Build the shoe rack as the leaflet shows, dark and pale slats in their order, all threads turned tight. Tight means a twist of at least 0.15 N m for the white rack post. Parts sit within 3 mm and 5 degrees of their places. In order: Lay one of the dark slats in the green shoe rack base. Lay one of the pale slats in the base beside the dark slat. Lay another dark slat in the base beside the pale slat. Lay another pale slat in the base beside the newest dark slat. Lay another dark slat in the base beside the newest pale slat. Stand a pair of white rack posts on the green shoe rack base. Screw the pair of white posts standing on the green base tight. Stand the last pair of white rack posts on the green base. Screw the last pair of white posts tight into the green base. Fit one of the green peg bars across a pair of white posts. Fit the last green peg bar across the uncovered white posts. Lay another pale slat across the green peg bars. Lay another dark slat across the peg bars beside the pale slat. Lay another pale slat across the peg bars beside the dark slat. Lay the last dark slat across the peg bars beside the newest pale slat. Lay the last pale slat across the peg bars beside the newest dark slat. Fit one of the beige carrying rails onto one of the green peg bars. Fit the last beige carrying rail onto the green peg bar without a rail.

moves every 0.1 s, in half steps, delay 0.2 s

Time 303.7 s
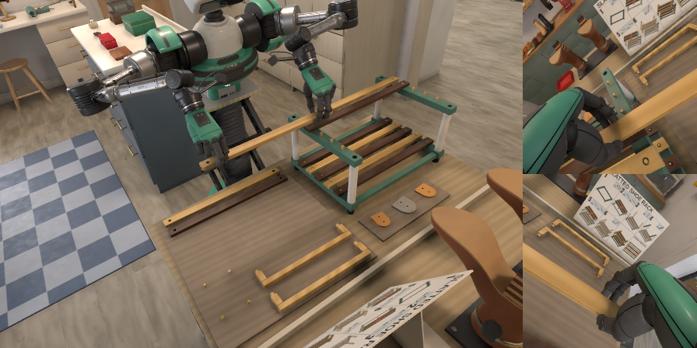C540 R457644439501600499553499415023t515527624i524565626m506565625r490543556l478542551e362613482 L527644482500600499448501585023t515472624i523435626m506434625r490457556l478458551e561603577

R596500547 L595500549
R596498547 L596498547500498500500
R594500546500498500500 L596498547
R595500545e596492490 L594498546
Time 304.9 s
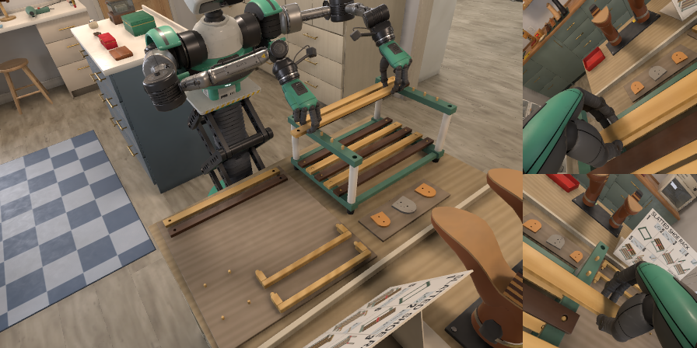C540 R520644468500600500554500416023t515527624i524565626m506565625r490543556l478542551e423609474 L591643511500600499447500585023t515472624i523435626m506434625r490457556l478458551e566610616

R538510518 L537508520
R516510506 L514506507499498497500
R503504499 L502504501
hold
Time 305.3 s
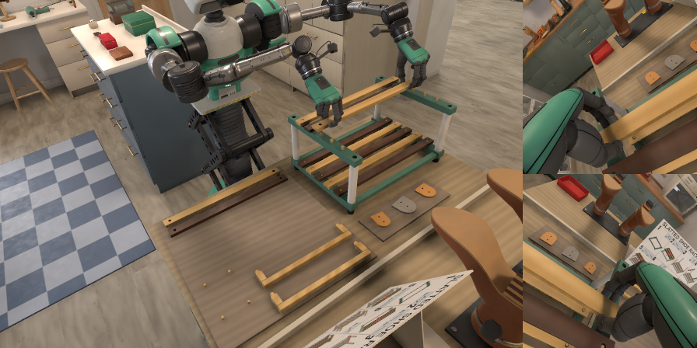C540 R535646474500600500554499416023t515527624i524565626m506565625r490543556l478542551e436608480 L605645518500600499447500585023t515472624i523435626m506434625r490457556l478458551e565610619

hold
R500504500 L499508502
R498512499 L497516501
R498512499 L497516501
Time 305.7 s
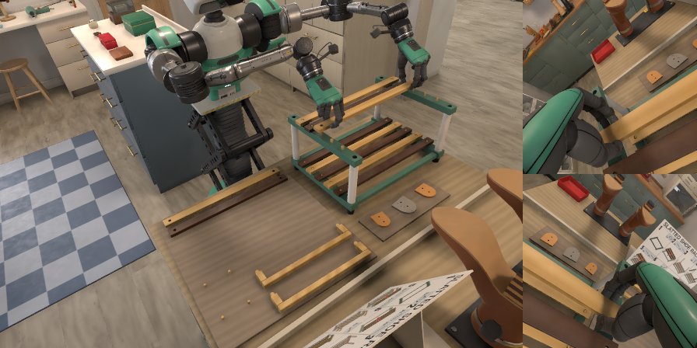C540 R535646474501600500554499416023t515527624i524565626m506565625r490543556l478542551e437609480 L605646518501600499446501584023t515472624i523435626m506434625r490457556l478458551e565610619

R497510501 L498512499
R499510502 L498510499
R499512502 L500510500t503482495m500509496
R500510500 L499510502
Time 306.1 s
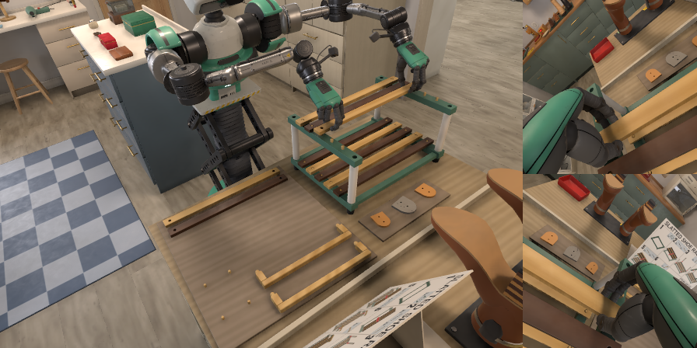C540 R535649474501600500554499416023t515527624i524565626m506565625r490543556l478542551e436610480 L605649518501600499446501584023t515472624i523435626m506434625r490457556l478458551e565611620

R500510500 L499510502
hold
hold
hold
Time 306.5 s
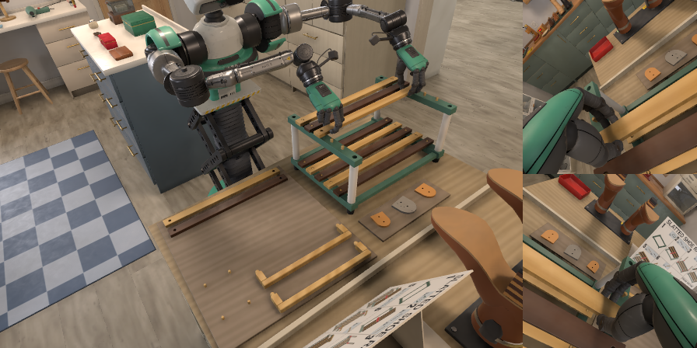C540 R535651474501600500554499416023t515527624i524565626m506565625r490543556l478542551e436611480 L605652518501600499446501584023t515473624i523435625m507435625r490457556l478458551e565611620

hold
hold
L498498499
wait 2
R499500502t501514497i499492498m499495498 L498500499t502486496i499508498m500507497
R499502502t500505499i500497499m500498499 L498502499t501495499i500503499m500502499
R500502500t500499500i500501500m500501500 Lt500501500i500499500m500499500
Rt500499500i500501500 Lt500501500i500498500
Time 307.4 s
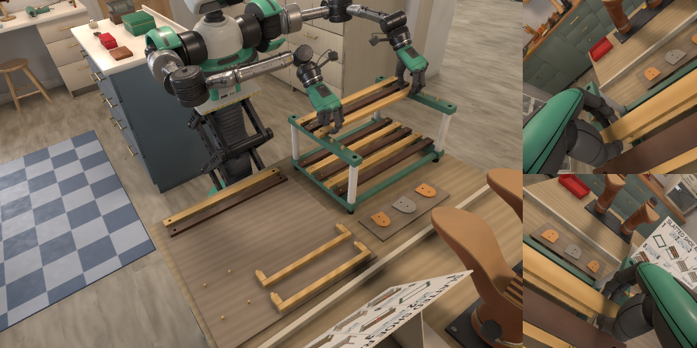C540 R535652474501600499554499416023t515527624i524565626m506565625r490543556l478542551e436611480 L605652518501600499446501584023t515473624i523435625m507435625r490457556l478458551e565611620

R501498498t500499500i500502500m500502500 L500498500t500501500i500498500m500498500
R501496498t500498500i500502500m500503500 L501496498t500502500i500498500m500497500
R500486500t500495500i500507500m500506500r500499501l500499501 L500486500t500505500i500495500m500494500r500501501l500501501
R496476502i500506500m500504500r500499502l501497503 L496474502t500504500m500496500r500501502l500500503
